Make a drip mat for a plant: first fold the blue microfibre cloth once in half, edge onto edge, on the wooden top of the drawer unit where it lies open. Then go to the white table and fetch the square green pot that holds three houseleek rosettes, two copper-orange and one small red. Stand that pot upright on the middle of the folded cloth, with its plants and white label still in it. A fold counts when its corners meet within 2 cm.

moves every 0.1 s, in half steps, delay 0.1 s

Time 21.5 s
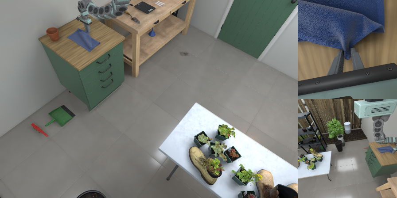C556 R360838687500600500415500552020e396751648

R501502499500500500490
R501502499500500500494
R501502499500500500495
hold
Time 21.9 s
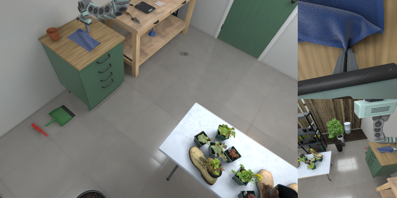C556 R360838687499600500415500552005e396751648

hold
hold
R500502500500500497490
hold
R500502500500500500500
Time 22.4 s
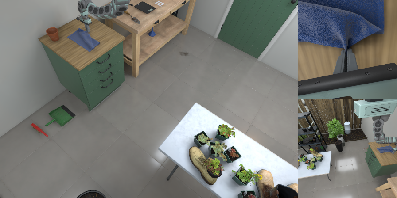C556 R360838687501600500415501552004e396751648

R497492495501504501500
R491474489500510500500
R480450480500520500500
R470428474500530500500
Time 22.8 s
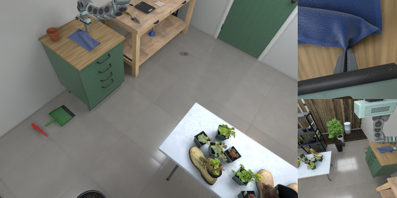C556 R358832685499600500419499558004e394749644

R462422464499536499500
R448424465500542497500
R441444461499550499500
R438474458499556499500
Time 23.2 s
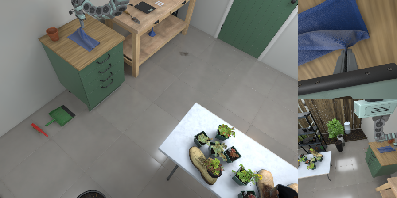C556 R348818677500600500440500580004e387741639

R438500458500556500500
R436516457500556500500
R447522461500548503500
R460522476500536503500
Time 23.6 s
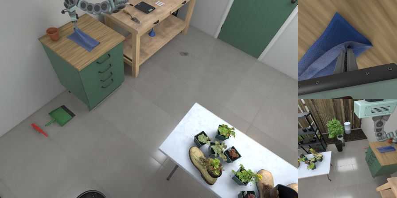C556 R335820669501600500474500597004e381738641

R476518482499522501500
R487506494
R496500499500504503500
hold
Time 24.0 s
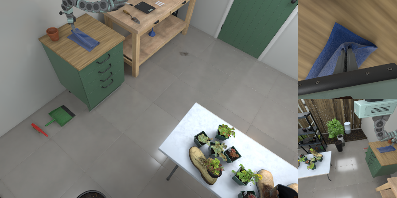C556 R332822667500600500483500599004e380738642

R501500501500502500500
hold
hold
R500500500
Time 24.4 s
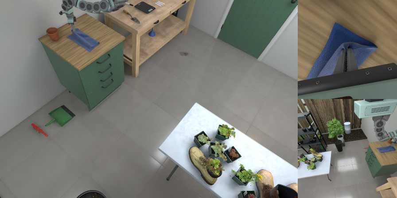C556 R332822667500600500484500599004e380739642

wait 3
R499502499
R493512493
R484522485e491494516
R480532480
